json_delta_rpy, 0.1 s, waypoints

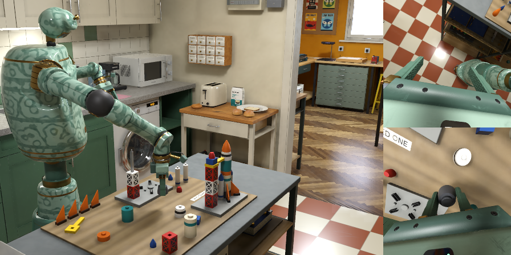R 451 -376 92, 1 -1 -100, -10 -99 1, 40. L 264 443 271, 43 -25 -87, -51 -86 0, 110. Base. Camera 293 -1834 759, 18 95 -27, 98 -18 0

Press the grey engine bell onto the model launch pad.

{"right": {"position": {"x": -1.6, "y": 51.4, "z": -1.4}, "rotation": {"roll": 0.0, "pitch": 0.0, "yaw": 15.0}, "grip": 0.01}, "left": {"position": {"x": 0.3, "y": 0.4, "z": 0.3}, "rotation": {"roll": 0.1, "pitch": 0.6, "yaw": 0.2}}}
